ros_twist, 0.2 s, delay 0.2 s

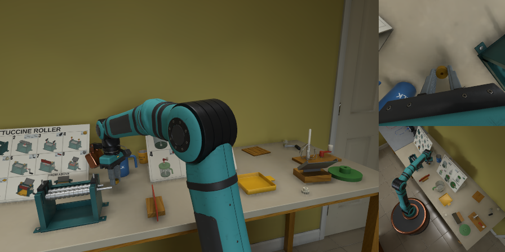R 738 100 45, 0 0 -100, -68 73 0, 27. Base. Camera -181 274 472, 84 -49 -23, -51 -86 -3

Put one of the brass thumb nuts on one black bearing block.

twist: {linear: {x: -0.019, y: 0.013, z: 0.069}, angular: {x: -0.01, y: 0.02, z: 0.31}}
gripper: {position: 0.000}
cmd_vel: {linear: {x: 0.000, y: 0.000}, angular: {z: 0.00}}
